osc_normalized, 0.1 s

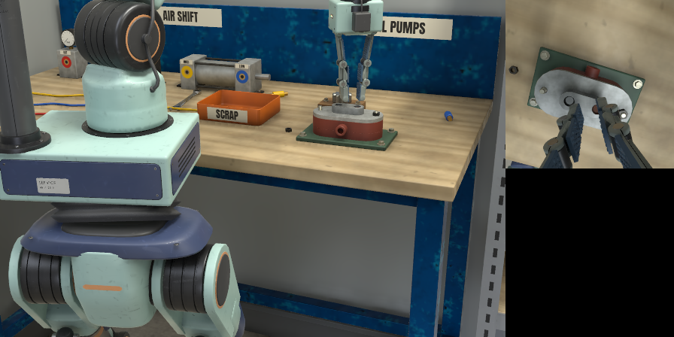R 381 -364 104, 0 1 -100, 29 -96 0, 21. Camera -1048 -367 487, 92 14 -36, 14 -99 -2

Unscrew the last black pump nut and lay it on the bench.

[-0.020, -0.074, -0.003, 0.002, -0.006, -0.206, 0.70]
